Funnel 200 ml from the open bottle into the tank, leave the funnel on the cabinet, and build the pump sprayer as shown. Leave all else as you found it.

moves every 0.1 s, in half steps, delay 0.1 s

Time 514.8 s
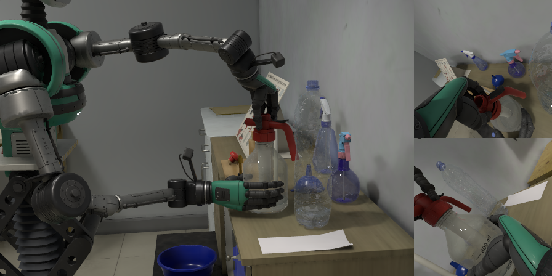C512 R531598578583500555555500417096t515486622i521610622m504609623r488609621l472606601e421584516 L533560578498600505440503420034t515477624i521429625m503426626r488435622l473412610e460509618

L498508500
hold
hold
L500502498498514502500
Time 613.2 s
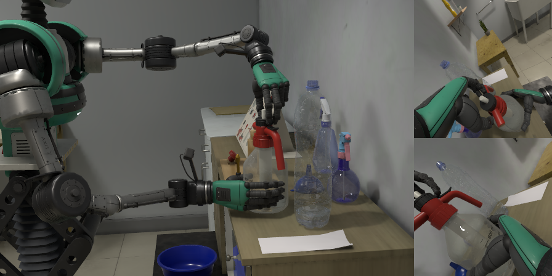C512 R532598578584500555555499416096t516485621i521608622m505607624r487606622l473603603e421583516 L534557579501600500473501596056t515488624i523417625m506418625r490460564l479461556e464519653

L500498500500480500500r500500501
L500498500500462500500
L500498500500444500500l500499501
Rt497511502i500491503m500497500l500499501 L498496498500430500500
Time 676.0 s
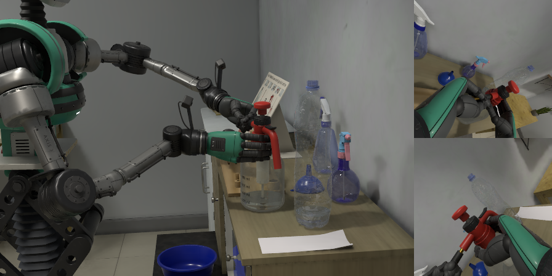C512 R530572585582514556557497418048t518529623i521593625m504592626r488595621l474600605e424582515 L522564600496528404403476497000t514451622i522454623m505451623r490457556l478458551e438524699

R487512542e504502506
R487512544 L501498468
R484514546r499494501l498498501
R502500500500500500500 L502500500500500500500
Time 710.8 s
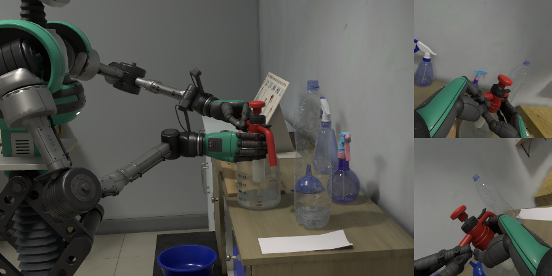C512 R528573589584514553554490417048t518523623i521588625m504586626r488589621l474595607e426582518 L522566597523547415403515482000t511455621i523458623m505445626r490459560l478460555e433540698

R498506512504498502500t499515496 L498500490
R500504506504500502500i499478498m500484498 L498500494
R500504500504500502500 L498500498i503493502
R502502494504502502500i499481498m500487498l498498501 L500498502
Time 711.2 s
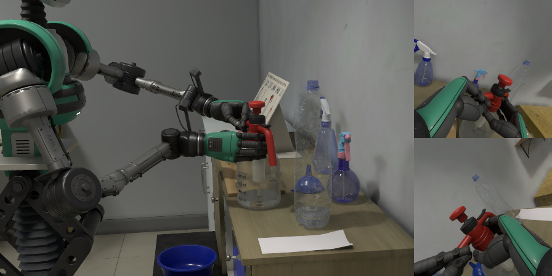C512 R529573589584514552554490416049t517520624i521585625m504584626r488587621l474592608e426582518 L522567598522546414403515483000t511454621i523456623m505444627r490459560l478460555e432540699

R502502490504504502500t500517497i499484499m500489499r499498500 L500498506
R502502488t500516497i500487499m500492499 L500498508
R502502490t500516497i500490499r500498500 L498498510m500506498
R502502490t500514498i500492499m500495499r500498500l500499500 L496498512
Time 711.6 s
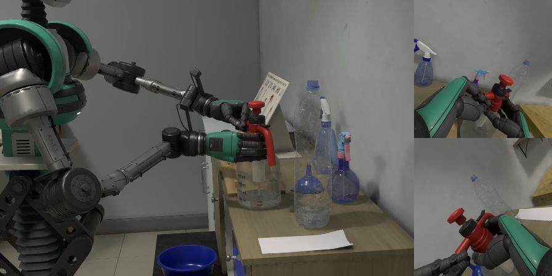C512 R529573587585514552553492416049t517516624i522580625m504580626r488585621l473591609e426582518 L522567599521546414402515484000t511454621i524455624m506444627r490459560l478460555e432540699

R502502490t500513498 L496498514i501496501
R500504490500502500500i499493500r500498500 L496498514t500499500
R500504494l500498501 L498500512e496490508
Rt500515498m500497499r500497500 L498500510e496490508
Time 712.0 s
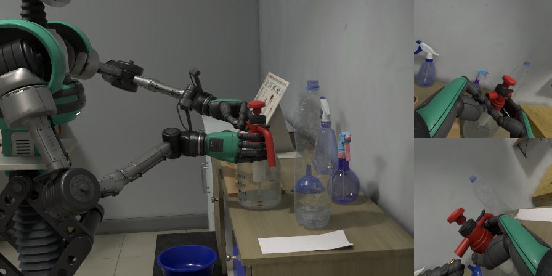C512 R529573586585513551552492415050t518515624i522580626m504580626r488584621l473590609e426582517 L521566602521546414402515484000t511454621i523455624m506444627r490459560l478460555e430539701

L498500510
L498500510
Rt499516498i500494499l499500500 L496502510
L496500512
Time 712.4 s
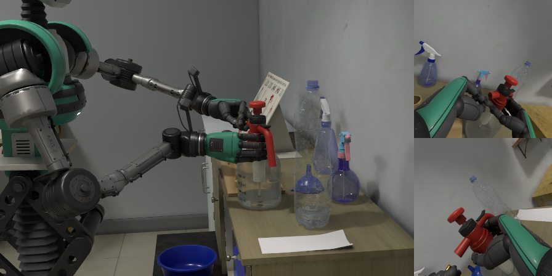C512 R529573586585513551552492415050t518515624i521580626m504580626r488583622l473589609e426582517 L520566604521546414402515484000t511454622i523455624m506444627r490459560l478460555e429537702

L498500512
L498500510
Rt499517497i499493499l500501500 L498500508
Rt499518497m500496499
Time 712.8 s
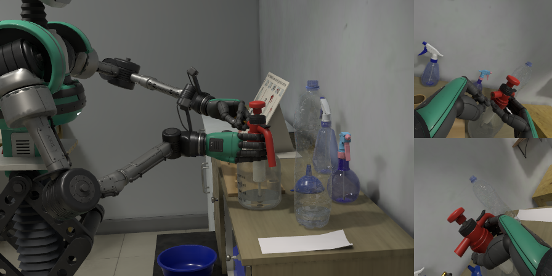C512 R529573586585514551552492415050t518515624i522580625m504580626r488583622l473588609e426582517 L519567606521546414402515484000t511454622i523455624m506444627r490459560l478460555e427536703

hold
Ri500492499
hold
hold
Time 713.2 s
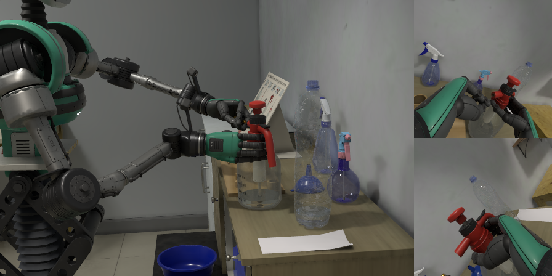C512 R529573586585514551552492415050t518515624i521580625m504580625r488583622l473589609e426582517 L519566607521546414402515484000t511454622i523455624m506444627r490459560l478460555e427536704

L498498512496500502500i501496501
L493498524492498506500
L493498526484498511500
L497496516477498515500
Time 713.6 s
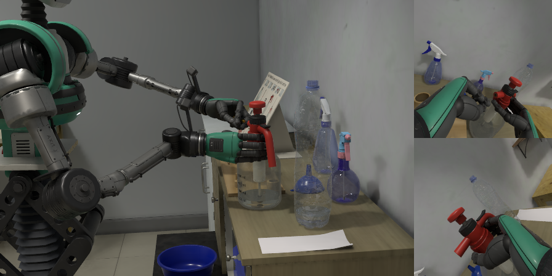C512 R529573586585513551552492415050t518515624i522580625m504580625r488583621l473589609e426582517 L518566610521543412402512483000t511454622i523455624m506444627r490459560l478460555e425536705

L500496512475498517500
L500496510473496517500
L500496512473496519500
L500498512473498519500
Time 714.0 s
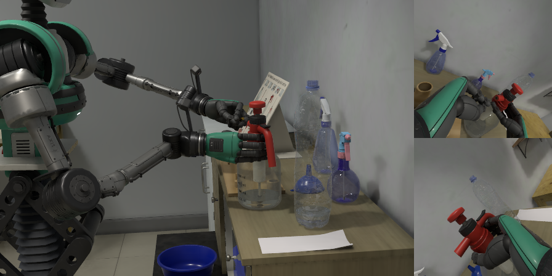C512 R529573586585514551552492415050t518515624i522580625m504580625r488583621l473589609e426582517 L517565612519528406402497480000t511454622i523455624m506444627r490459560l478460555e422537706

L500494512473498517500
L500496510473498517500
L500496510475498517500
L500498508480498513500t501499500i502494502
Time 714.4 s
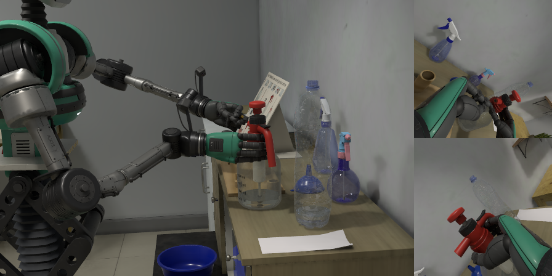C512 R529573586585514551552492415050t518515624i522580625m504580625r488583621l473589609e426582517 L517564614518514403404483480000t511454622i523455624m506444627r490459560l478460555e420537707

L500498504488498508500t501506501i502489503m500499498r500500502l501501501
Lt500519502i503481504m501487499r500501504l501501503
Lt500528502i502473503m500484499r500501505l501501503
Lt501524501i501474501m500483499r500501504l500501503
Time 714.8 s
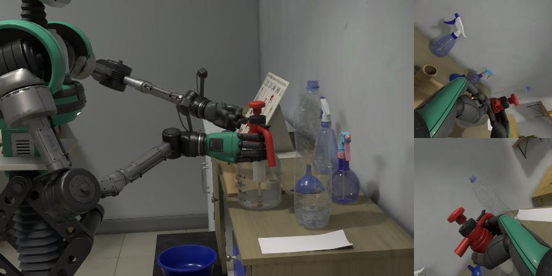C512 R529573586585514551552492415050t518515624i522580625m504580625r488583621l473589609e426582517 L517563615518505402405475481007t511464623i524447626m506436626r490459563l479461557e419538707

Lt502514500i500476496m500488498l500500502
Li499479495m501495497
Li498483496
Lt501501501i497487498m502505499
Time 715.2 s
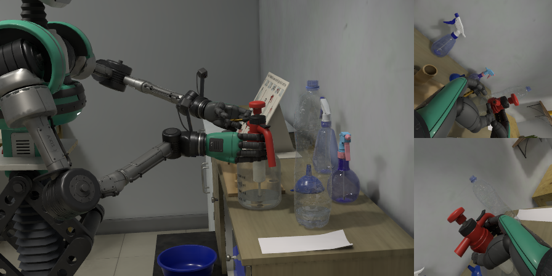C512 R529573586585514551552492415050t518515624i522580625m504580625r488583621l473589609e426582517 L517563615518505402405475481049t513483623i526424623m504414625r490460566l479461559e419538707

Li496490499m502509499
Lt501500500i496494500m504511499
Lt501500500i495497501m505512499
Lt502500500i495499502m505512500
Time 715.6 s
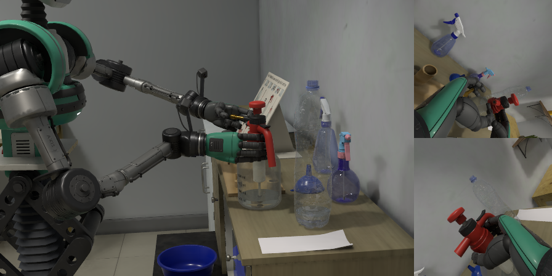C512 R529573586585514551552492415050t518515624i522580625m504580625r488583621l473589609e426582517 L517563615518505402405475481052t513483624i526417622m503417624r490460566l479461559e419538707

Li494500502m505511500
Li494500502m506511500
Li494500501
Li494500501m506510498
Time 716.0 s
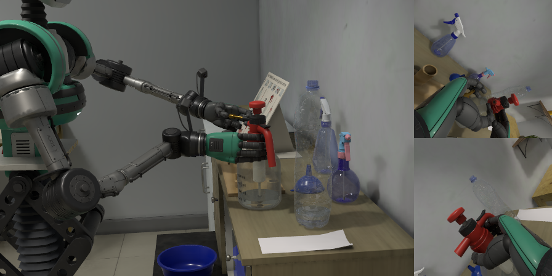C512 R529573586585514551552492415050t518515624i522580625m504580625r488583621l473589609e426582517 L517563615518505402405475481048t515484624i525420625m503421626r490460566l479461559e419538707

Li494500500
Li493499500m507510498
Li493499500
hold
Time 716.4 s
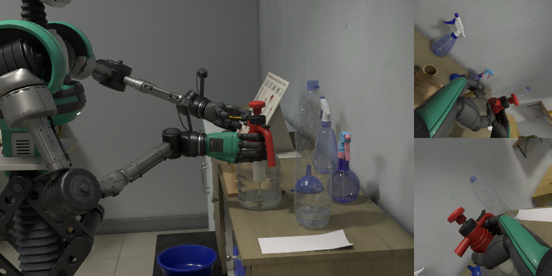C512 R529573586585514551552492415050t518515624i522580625m504580625r488583621l473589609e426582517 L517563615518505402405475481046t515484624i525424625m504422625r490460566l479461559e419538707

hold
Li494492500m506512497
Li494489500m506513497
Li494488500m506514497
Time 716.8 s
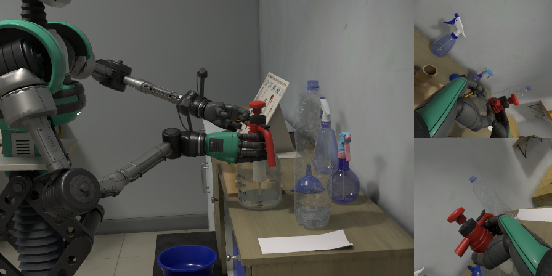C512 R529573586585514551552492415050t518515624i522580625m504580625r488583621l473589609e426582517 L517563615518505402405475481044t515484624i523430625m505419626r490460566l479461559e419538707

Li494486500m505515497
Li494485500m505516496
Lt500503500i493479499m506513497
Lt500509500i492471498m507508498
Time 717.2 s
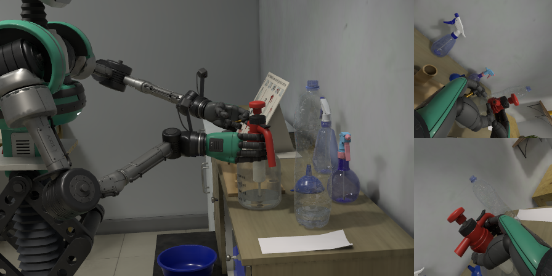C512 R529573586585514551552492415050t518515624i522580625m504580625r488583621l473589609e426582517 L517563615518505402405475481044t515483624i523430625m506419625r490460566l479461559e419538707

Lt500514500i490463495m508501498
Lt500517500i489457492m510497499
Lt500517500i487457488m511495500
Lt500512500i485464487m512499501
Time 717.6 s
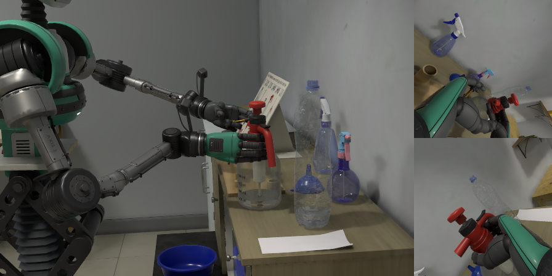C512 R529573586585514551552492415050t518515624i522580625m504580625r488583621l473589609e426582517 L517563615518505402405475481081t515499624i526405625m506400624r490460566l479461559e419538707

Lm512506502
Li482484490m512513503r500499500
Li481489492m512517503
Li481492494m511520504
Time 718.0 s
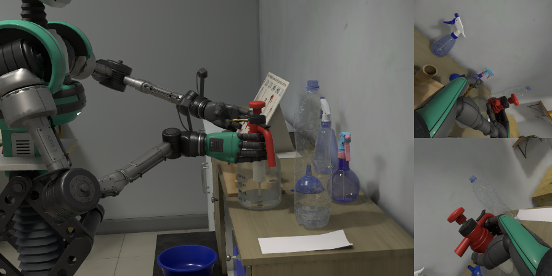C512 R529573586585514551552492415050t518515624i522580625m504580625r488583621l473589609e426582517 L517563615518505402405475481096t515508624i527388622m506388623r490460566l479461559e419538707

Li480493495m511522504
Li480495495m511524503
Li479495496m511524503r500501500
Li479494495m511524502
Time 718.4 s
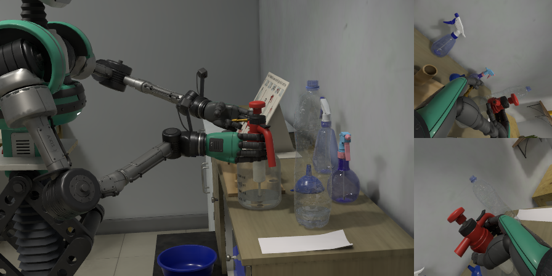C512 R529573586585514551552492415050t518515624i522580625m504580625r488583621l473589609e426582517 L517563615518505402405475481096t515508624i527394624m506392624r490459566l479461559e419538707

Li479493495m510523502
Lm510522501r500500499
Li479491494m510521501
Li479491494m511521501
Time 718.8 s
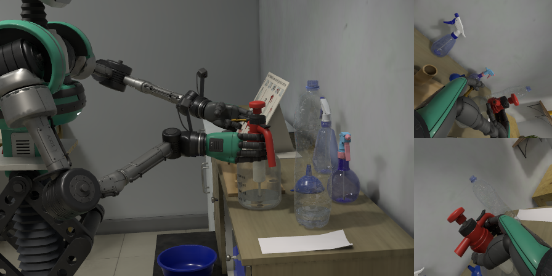C512 R529573586585514551552492415050t518515624i522580625m504580625r488583621l473589609e426582517 L517563615518505402405475481095t515508624i526398625m505397625r490460566l479461559e419538707

hold
Li497498500m501500500
Ri499492500m499496500r500497500 Lt500505498i498492497m501497499r500500503
Lt497515494i498482492m501490496r499498517l501502508
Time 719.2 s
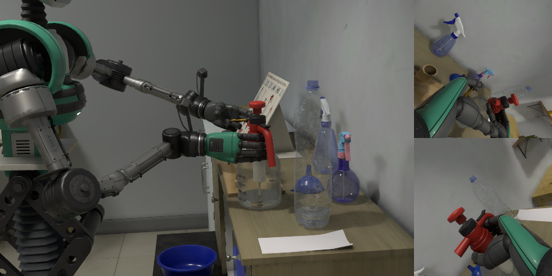C512 R529573586585514551552492415050t518515624i522580625m504580625r488583621l473589609e426582517 L517563615518505402405475481094t515508624i526400626m505398625r490460566l479461559e419538707

Lt500523487i497477486m501481489r497469545l498490534
Lt502523484i496477485m501481487r497427542l494452545
Lt501515488i496487490m501488491r498420523l489417519
Lt500506493i497489491m502492493r500437496l492427495
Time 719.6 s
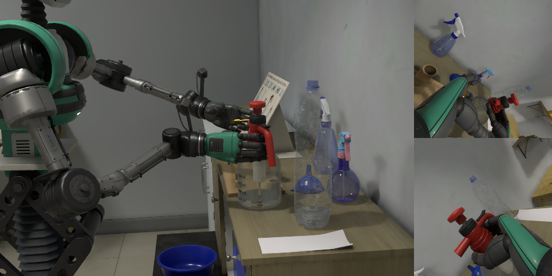C512 R529573586585513551552492415050t518515624i521580626m503580626r488583622l473589609e426582517 L517563615518505402405475481096t516532611i526378613m502374612r487415616l475438603e419538707

Lt499502497i496492493m503496496l496460482
Li495492493r500488494l501490491
Rt498516497 Li494494494m504500499r500495497l500494494
Li494495496m505502501l501496495
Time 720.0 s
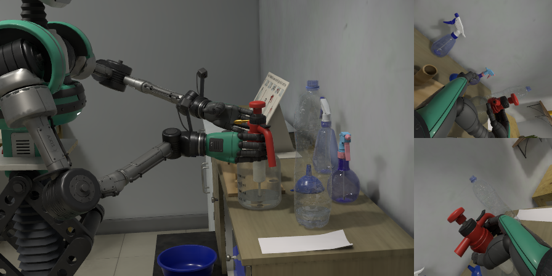C512 R529573586585513551552492415050t518515624i521580626m503580626r488583622l473589609e426582517 L517563615518505402405475481096t515536606i525371607m501366605r487371605l469379589e419538707

Li493496496m506503502
Rt498515498m500497500 Li492497497m506504503
Rt498512499i500494500r500498500 Li491498498m507505504
R500500496t499504500i500498500m500499500r500499500 L494492504500504500500m508506505l500499499
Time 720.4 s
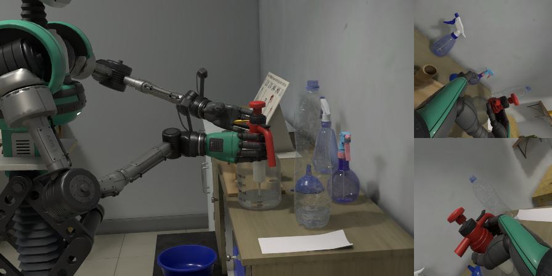C512 R529573586585513551552492415050t518515624i521580626m503580626r488583622l473589609e426582517 L517563615518505402405475481096t515536606i524370606m501366605r487369604l470376584e419538707

R500498496t500500499i500501500m500501500r500501500 L488482510500508500500i491497498m508507505
R500496498t500499500i500502500m500502500l500501500 L486474514500510500500i490497497m509507505
R500494498t500499500i500502500m500502500r500503500l500502499 L486474514500510500500m509507505
Rt500499500i500503500m500503500r500503500l500503499 L485476516500510500500i489497496m510508504
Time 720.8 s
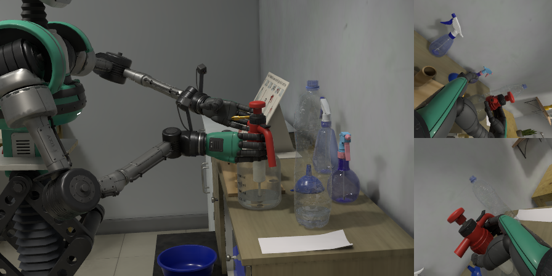C512 R529572586585514551552492415054t518513624i521582626m503581626r488584622l473590609e426582517 L515559617513505401404475486096t515536606i524370608m501367607r487369604l469375583e419532709

Rt500496500i500506500m500505500r500506500l500505498 L483476515500510500500m510508504
Rt499490500i500513499m500510499r500510500l500507497 L483476515500512500500i488497495m511508504
R498496500t498490500i500514499m501509499l499508497 L485476516500512500500
R486494494i500513499r500504500 L486476514502510498500i487496495m512507504
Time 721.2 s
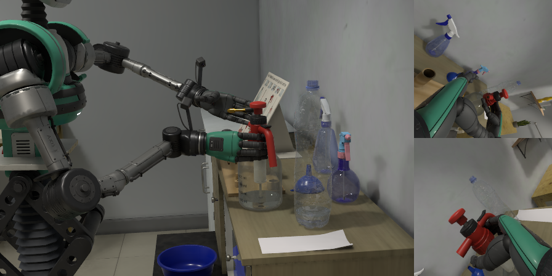C512 R530572586585514551552492415063t517509624i521587626m503586626r488590622l473593608e426582517 L512555620507504400404474492096t515536606i524372608m501369607r487369604l469375583e418523711

R470490485i501508499r500499500l499503499 L486476514502510498500i487494494m513508504
R459488477l499502499 L484474513500510500500i486494494m513508505
R453484472i503502499l499500500 L484476513500510500500
R447482470i503501499e469494459 L488484508500508500500i485494494m514508505
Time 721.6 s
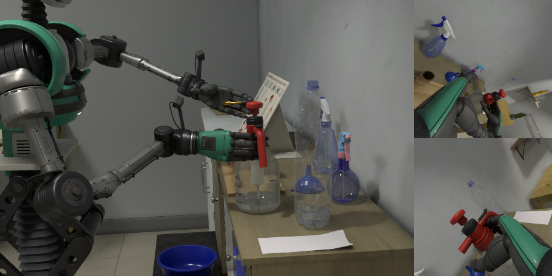C512 R524571582585514551552493415078t516502624i519597625m504593625r488594622l473597606e422583514 L508549623499505400403475500096t515536606i524372608m501369607r487369604l469375583e416518712

R445480470 Li484494493
R451482474i503502500 Lm515509505
R461486481 Li483495493m516510505
R478490489i504502500
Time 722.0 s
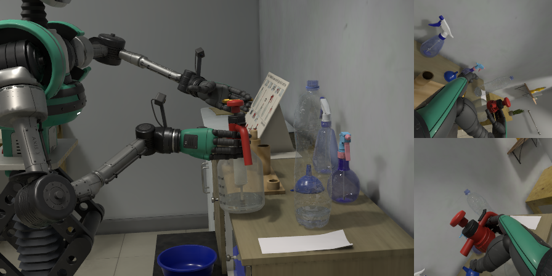C512 R513567576585514551552493415077t515502624i520594625m504593625r488593622l473598606e415582505 L507548624496505400403475502096t515536606i523371608m501368607r487369604l469375583e415516712

R492494496l499499501 Li482495492
Lm517511505
hold
Li481493491m518512505
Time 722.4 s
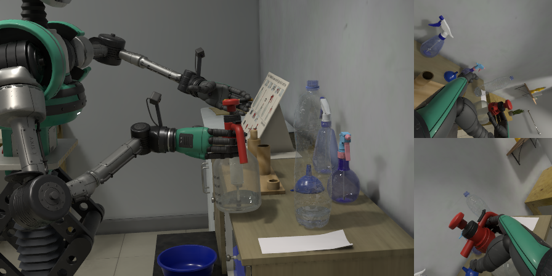C512 R512567575585514551552493415076t515502624i520593625m504593625r488593622l473598605e414581503 L507548624496505400403475502096t515536606i523372608m501368607r487369604l469375583e415516712

R498498500t499499500i500501500m500499500l499499501
Rt499497500i499504500m500489499r500494500 Li480493490m519512504
Rt500492500i498508500m500465483r500473493l501486504
Rt500489499i498512498m501455464r501452471l505454497 Li479493490m520512505
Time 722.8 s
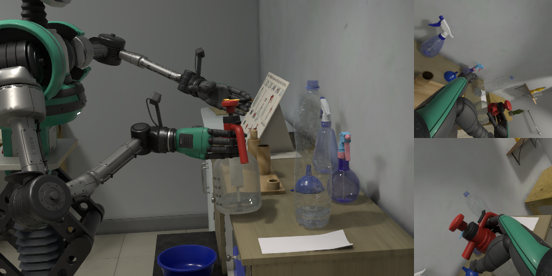C512 R512567575585514551552493415076t515500624i518593626m504588625r488590622l473598606e414581503 L507548624496505400403475502096t515536606i523372608m501369607r487369604l469375583e415516712

Rt501490499i497511498m502461453r502455451l506442473 Lm520512505
Rm502477461r501472456l503455451 Li478493489
Ri502523496m502488472r501489466l499482454 L498498500m521513505
Rt498506502i503530493m502489471r501489467l498487454 Li477494489
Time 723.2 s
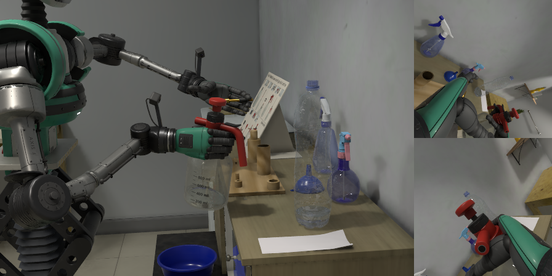C512 R511567575585513551552492415072t517481621i512582628m505554600r488552598l479555600e413581503 L507548624496505400403475502096t515536606i523371608m501369607r487369604l469375583e415516712

Rt497509503i504533491m502490469r502491461l498486455 Lm522513505
Rt497511504i505536489m502491467r503492459l498486453 Li476493489
Rt496512504i506539487m502491464r503491458l498486453
Rt496513504i508542485m502491463r504491457l498486449 Lm522514505
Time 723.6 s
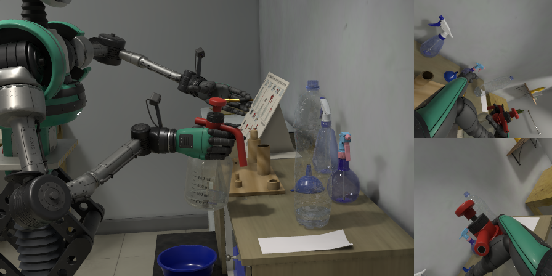C512 R512567575585513551552492415074t517480620i512585628m505553600r488551598l479555600e413581503 L507548624496505400403475502096t515536606i523371607m501369607r487369604l469375583e415516712

Rt496516505i509545482m502491462r505490455l497486448 Li476493489
Rt495517505i510547480m502490461r506490455 Lm522514506
R498496510496498498500t497508503i505522495m502490470r504489463l498485456
R497490528488492492500t498505502i504509497m502490473r504489467l498484458
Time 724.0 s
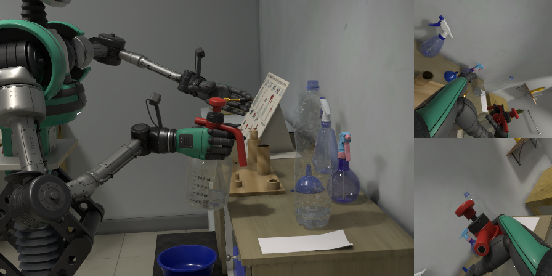C512 R512567575585513551552492415071t517484622i512586628m505553600r488552598l479555600e413581503 L507548624496505400403475502096t515536606i524369607m501369607r487369604l469375583e415516712

R495484544481486483500i503505497m502490474r504489468l499484459 Li475495490
R494482554477484479500t498507502i503507497r503489468l499485460
R496484554475484479500i502509498m502490475
R498480550475482479500i501506500 Li475496490
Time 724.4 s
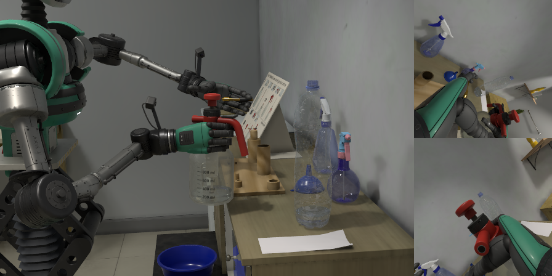C512 R510564585582509557557474422065t518483621i514572626m505553599r488551597l479554600e416581504 L507548624496505400403475502096t515536606i524369607m501370608r487369604l469375583e415516712

R498482546475482479500i501501499r502490469l500485460
R497484542475482477500i501497500
R499484540475482477500i501494500r502490469e530484489
R501486536475482477500e532482487 Li475495490
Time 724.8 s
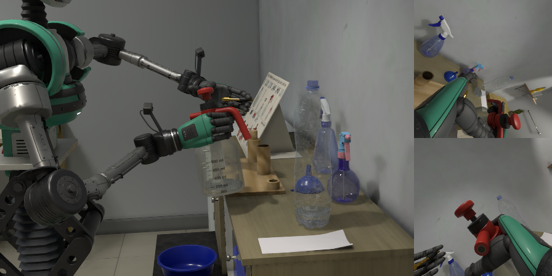C512 R510561595575506566559451436059t520487622i514569625m505553599r488550597l480553599e421580505 L507548624496505400403475502096t515536606i524370607m501370608r487369604l469375583e415516712

R501484534475482477500t495504502i501496500e530482489 Lm522512504
R501486532475482477500t495516504i502491498e528482489
R503484530475482477500t495518504e530480489
R503486528475484477500e532478489
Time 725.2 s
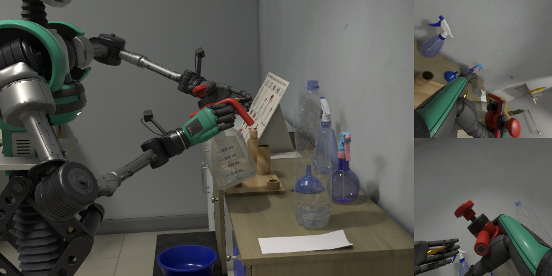C512 R510558602567504574556431453063t519482621i514568626m505553599r488550597l480553599e427576503 L507548624496505400403475502096t515536606i524370607m501370608r487369604l469375583e415516712

R503488528475484477500
R503488528473482475500
R505488526473482475500 Li475496491m522511504
R505486526473482477500
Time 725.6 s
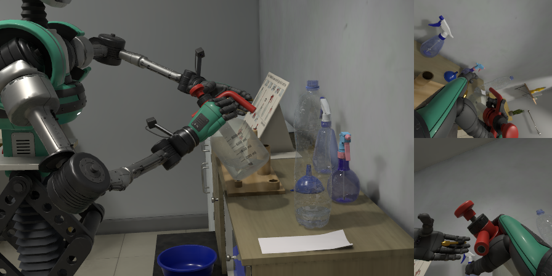C512 R510556609559506580546416472053t521492624i514567625m505553599r488550597l480553599e434572501 L507548624496505400403475502096t515536606i524370607m501370608r487369604l469375583e415516712

R505486526475484477500
R505486528475484475500
R505486528473484475500
R505486530473484475500
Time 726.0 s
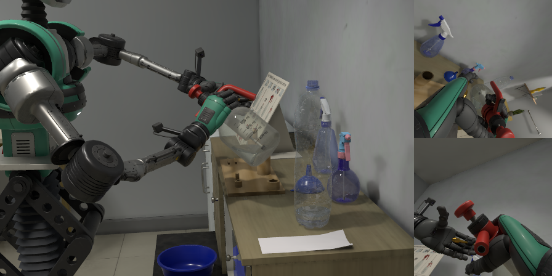C512 R511554615551510586532406492053t521492624i514567625m505553599r488550597l480553599e442566501 L507548624496505400403475502096t515536606i524370607m501370608r487369604l469375583e415516712

R505486530473484475500
R505484532473482475500 Lm523510504
R505484530473484477500
R505486528475486479500
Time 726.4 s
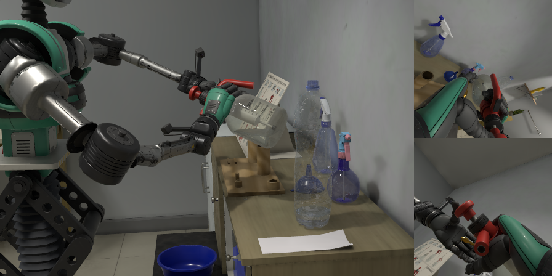C512 R511552621543516589517402509053t521492624i514567625m505553599r488550597l480553599e450558502 L507548624496505400403475502096t515536606i524370607m501370608r487369604l469375583e415516712

R501490522481490483500 Lm523511503
R500492512
hold
R498496498496500498500
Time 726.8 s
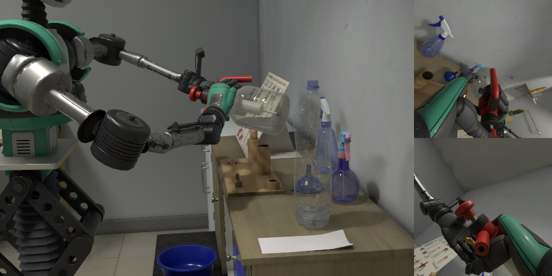C512 R512551626539521590505402521053t521492624i514567625m505553599r488550597l480553599e456551504 L507548624496505400403475502096t515536606i524370607m501370608r487369604l469375583e415516712

hold
hold
R498496500496500498500
hold
